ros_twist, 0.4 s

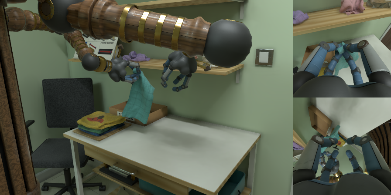R 603 -268 357, 17 58 -80, -97 22 -4, 45, tips 0 -32 179, 33 0 179, 0 32 179, -32 0 179. L 653 -21 369, 92 -19 -34, 6 -80 60, 9, tips 0 18 174, 12 2 172, -2 -11 172, -10 1 172. Base. Camera -358 -874 617, 76 59 -28, 61 -79 -4

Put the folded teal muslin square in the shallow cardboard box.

right_twist: {linear: {x: 0.017, y: 0.037, z: -0.002}, angular: {x: 0.16, y: 0.34, z: -0.21}}
right_gripper: {position: 0.047}
right_thumb: {thumb_x: 0.000, thumb_y: 0.000, thumb_z: 0.000}
right_index: {index_x: 0.000, index_y: 0.000, index_z: 0.000}
right_middle: {middle_x: 0.000, middle_y: 0.000, middle_z: 0.000}
right_ring: {ring_x: 0.000, ring_y: 0.000, ring_z: 0.000}
left_twist: {linear: {x: -0.011, y: -0.003, z: 0.000}, angular: {x: -0.02, y: 0.00, z: -0.32}}
left_gripper: {position: 0.000}
left_thumb: {thumb_x: 0.000, thumb_y: 0.000, thumb_z: 0.000}
left_index: {index_x: 0.000, index_y: 0.000, index_z: 0.000}
left_middle: {middle_x: 0.000, middle_y: 0.000, middle_z: 0.000}
left_ring: {ring_x: 0.000, ring_y: 0.000, ring_z: 0.000}
cmd_vel: {linear: {x: 0.000, y: 0.000}, angular: {z: 0.000}}
